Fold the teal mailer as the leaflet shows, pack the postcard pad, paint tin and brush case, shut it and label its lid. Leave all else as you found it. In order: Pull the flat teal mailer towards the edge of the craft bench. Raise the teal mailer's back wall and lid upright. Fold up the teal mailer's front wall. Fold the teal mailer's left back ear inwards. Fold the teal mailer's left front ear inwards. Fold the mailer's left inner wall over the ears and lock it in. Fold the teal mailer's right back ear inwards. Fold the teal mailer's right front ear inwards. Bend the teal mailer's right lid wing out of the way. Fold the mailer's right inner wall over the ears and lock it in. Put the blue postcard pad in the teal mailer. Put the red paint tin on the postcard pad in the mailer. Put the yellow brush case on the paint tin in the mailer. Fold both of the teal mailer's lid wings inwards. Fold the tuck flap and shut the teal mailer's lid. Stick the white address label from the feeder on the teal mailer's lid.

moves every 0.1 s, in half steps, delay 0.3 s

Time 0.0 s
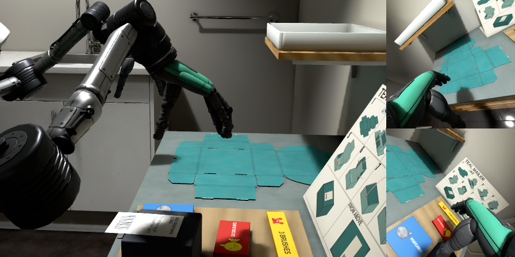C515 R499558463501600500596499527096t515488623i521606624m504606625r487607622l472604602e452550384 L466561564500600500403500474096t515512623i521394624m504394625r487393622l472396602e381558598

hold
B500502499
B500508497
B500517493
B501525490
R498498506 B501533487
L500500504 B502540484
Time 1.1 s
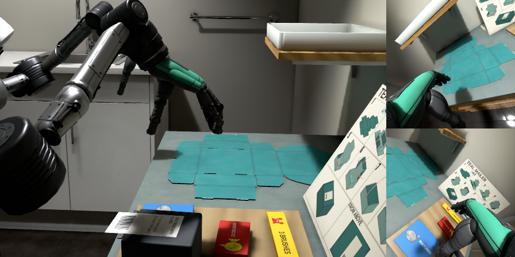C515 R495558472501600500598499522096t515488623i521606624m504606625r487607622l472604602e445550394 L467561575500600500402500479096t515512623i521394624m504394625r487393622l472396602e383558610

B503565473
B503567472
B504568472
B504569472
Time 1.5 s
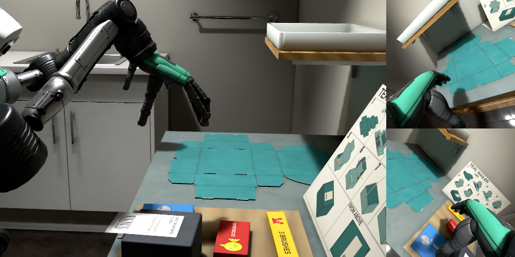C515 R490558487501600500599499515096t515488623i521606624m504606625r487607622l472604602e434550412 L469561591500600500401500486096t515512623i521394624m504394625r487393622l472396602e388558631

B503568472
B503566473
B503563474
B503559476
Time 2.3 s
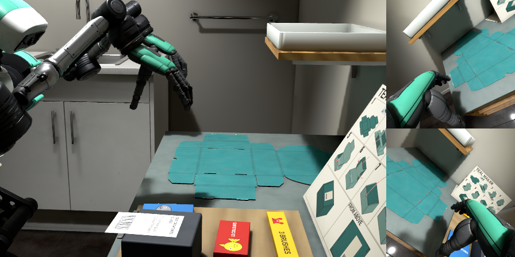C515 R482558519501600500600499499096t515488623i521606624m504606625r487607622l472604602e415550454 L478561626500600500400500502096t515512623i521394624m504394625r487393622l472396602e405558679

B501526489
B501518492
B500510496
hold
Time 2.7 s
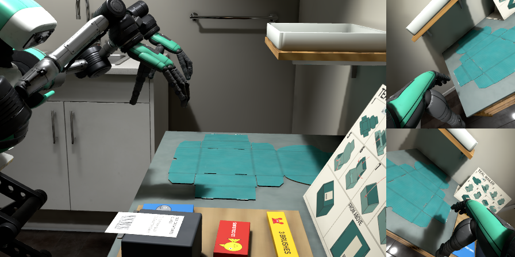C515 R480558530501600500600499494096t515488623i521606624m504606625r487607622l472604602e410550471 L482561637500600499400500507096t515512623i521394624m504394625r487393622l472396602e413558696

hold
hold
hold
hold
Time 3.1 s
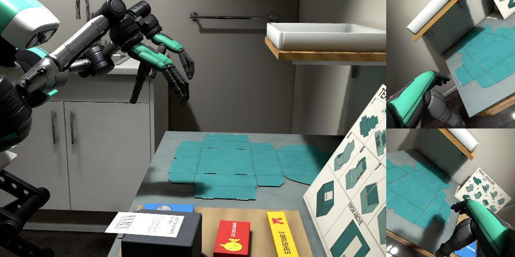C515 R480558531501600500600499493096t515488623i521606624m504606625r487607622l472604602e409550473 L482561638500600500400500508096t515512623i521394624m504394625r487393622l472396602e414558698

hold
hold
hold
R498494500 L498494500
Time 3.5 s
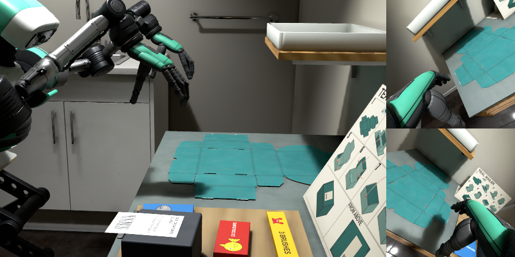C515 R480558531500600500600500493096t515488623i521606624m504606625r487607622l472604602e409550473 L482561638500600500400500508096t515512623i521394624m504394625r487393622l472396602e414558698

R496480500e498488504 L496480500e504498494
R496462502500500498500e494472506 L496462500500500498500e505488488
R494446502e490456507 L494448502e501474486
R494442500500500498500e489450509 L494444502e503468482
R498448500e490450507 L498448500e501466484
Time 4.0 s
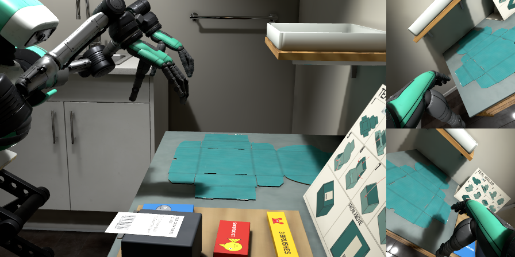C515 R480555531501600500600499493096t515488623i521606624m504606625r487607622l472604602e409549473 L482558638500600500400500508096t515512623i521394624m504394625r487393622l472396602e415558697

R502460500e490456507 L502458498e497468488
R502462500e490456507 L502462500e495466490
R502462500e488454505 L500462500e493466490
R500462498e488454505 L500462500e495466490
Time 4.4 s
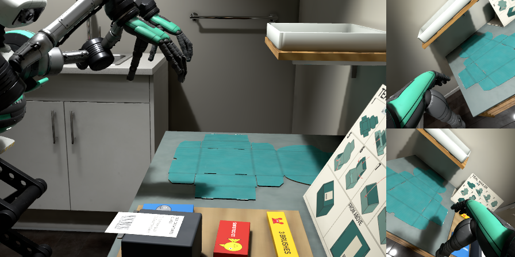C515 R479543531502600500600498493096t515488623i521606624m504606625r487607622l472604602e407539475 L481546638501600500400501508096t515512623i521394624m504394625r487393622l472396602e415551694

R500464500e490458505 L502466498e497470488
R502470500500500502500e492462508 L502470500e497476486
R504476500e490462505 L504476500e493476488
R504488500e492474502 L504488500500500502500e497488488
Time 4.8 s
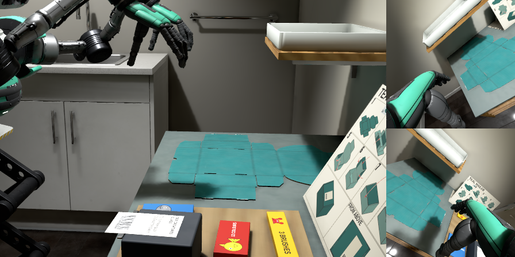C515 R479534531502600500600498493096t515488623i521606624m504606625r487607622l472604602e404527477 L482537638501600500400501508096t515512623i521394624m504394625r487393622l472396602e414542690

R502500498 L500500498e503502490
R502506498
L502498500
R500496500500500500500
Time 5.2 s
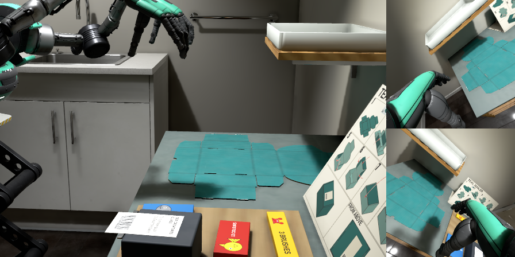C515 R480531532501600500600499493096t515488623i521606624m504606625r487607622l472604602e403521477 L482534638500600499400500508096t515512623i521394624m504394625r487393622l472396602e413539688

hold
R496496502
R498500506504500500500
R499504514510498503500
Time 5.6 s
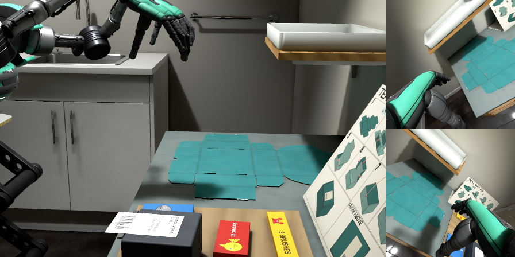C515 R480532531501600500600499493096t515488623i521606624m504606625r487607622l472604602e403522477 L483534638500600500400500508096t515512623i521394624m504394625r487393622l472396602e413540688

R497508524518496505500
R494512536524496507500e496508496
R491512546532496508500e496508496
R489510553539496510500e494512494
